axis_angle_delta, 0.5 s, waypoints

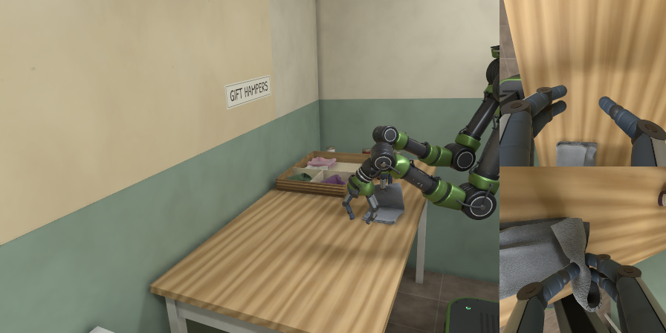R 496 46 888, -2 -46 -89, -4 -89 46, 4, tips 0 -11 145, 12 9 148, -12 11 148. L 523 390 897, 0 0 -100, 99 -10 0, 43, tips 0 31 145, 12 -29 147, -12 -29 147. Base. Camera 237 1667 1500, 46 -84 -29, -88 -46 -8

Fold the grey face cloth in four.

right position: 0.2 4.5 -1.4; rotation: -1.00 0.03 0.00 12.2; gripper: 0.0; thumb: 0.0 1.6 -0.7; index: 0.0 -1.5 -0.7; middle: 0.0 -1.6 -0.7
left position: 0.0 0.0 0.0; gripper: 4.2; thumb: 0.0 0.0 0.0; index: 0.0 0.0 0.0; middle: 0.0 0.0 0.0
base: 0.0 0.0 0.0
